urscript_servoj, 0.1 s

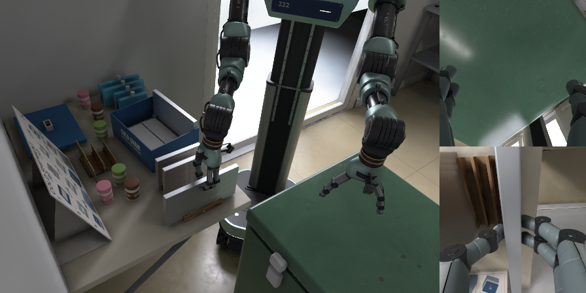R joints 38 -8 50 -14 -80 -44, 635 -184 981, 13 -11 -98, 64 77 0, 12, tips 0 -15 145, 12 15 146, -12 15 146. L joints 50 0 47 0 -98 90, 657 238 1086, 0 0 -100, 0 -100 0, 126, tips 0 75 145, 12 -74 147, -12 -74 147. Torso joints 942. Base. Camera 1374 20 1806, -73 -16 -66, -27 96 7
servoj([0.6559, -0.1450, 0.8645, -0.2388, -1.3992, -0.7688]) # right
rq_move(230) # right
set_thumb([0.000, -0.015, 0.145]) # right
set_index([0.012, 0.015, 0.146]) # right
set_middle([-0.012, 0.015, 0.146]) # right
servoj([0.8801, 0.0007, 0.8243, -0.0004, -1.7033, 1.5701]) # left
rq_move(0) # left
set_thumb([0.000, 0.075, 0.145]) # left
set_index([0.012, -0.074, 0.147]) # left
set_middle([-0.012, -0.074, 0.147]) # left
set_torso([0.942])
set_base([0.000, 0.000, 0.0000])

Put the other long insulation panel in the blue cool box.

servoj([0.6538, -0.1461, 0.8696, -0.2401, -1.4023, -0.7690]) # right
rq_move(255) # right
set_thumb([0.000, 0.006, 0.134]) # right
set_index([0.012, -0.002, 0.139]) # right
set_middle([-0.012, -0.003, 0.139]) # right
servoj([0.8791, 0.0007, 0.8265, -0.0003, -1.7042, 1.5701]) # left
set_base([0.000, 0.000, 0.0004])
